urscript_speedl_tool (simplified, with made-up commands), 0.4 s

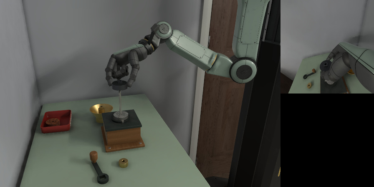R -72 281 786, -13 69 -71, -98 0 18, 30, tips 19 22 148, 19 88 150, 8 54 76, -13 52 68. Camera 504, 0 38 92, 100 0 0

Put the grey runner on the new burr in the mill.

speedl(in_tool([-0.026, 0.003, 0.027, 0.08, 0.01, -0.05]), a=5)
rq_move(223)
set_thumb([0.003, 0.002, 0.000])
set_index([0.000, 0.000, 0.000])
set_middle([0.000, 0.000, 0.000])
set_ring([0.000, 0.000, 0.000])
